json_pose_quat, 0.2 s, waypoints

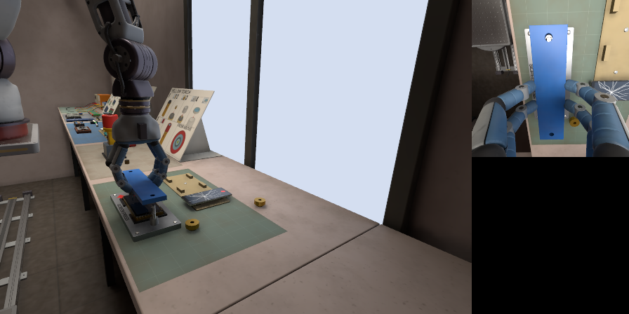R 528 -338 77, -1 -1 -100, 100 -2 -1, 43, tips 18 -29 146, 18 29 146, -18 29 146, -18 -29 146. Base. Camera 375 -896 290, 58 77 -27, 81 -59 3
{"arm": {"position": [0.528, -0.338, 0.077], "rotation": [0.000, 0.715, 0.699, -0.004], "gripper": 0.043, "thumb": [0.018, -0.029, 0.146], "index": [0.018, 0.029, 0.146], "middle": [-0.018, 0.029, 0.146], "ring": [-0.018, -0.029, 0.146]}, "base": [0.000, 0.000, 0.000]}

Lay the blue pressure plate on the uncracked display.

{"arm": {"position": [0.528, -0.338, 0.076], "rotation": [-0.001, 0.715, 0.699, -0.001], "gripper": 0.028, "thumb": [0.018, -0.015, 0.143], "index": [0.018, 0.010, 0.141], "middle": [-0.018, 0.010, 0.141], "ring": [-0.018, -0.009, 0.141]}}
